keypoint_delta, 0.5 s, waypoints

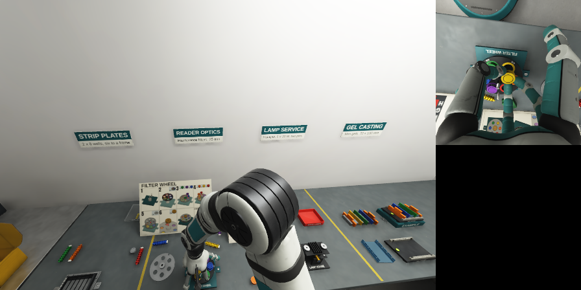R -87 788 338, 0 100 0, -74 0 68, 21, tips 0 -20 146, 89 -29 145, 11 15 145, -11 14 146, -98 -32 141. Base. Head -6 27. Camera 1714, 0 45 89, 100 0 0

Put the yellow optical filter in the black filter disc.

R500522500488500511511500490t500510495i500500500m495493496r506490495l498499498 B500500500
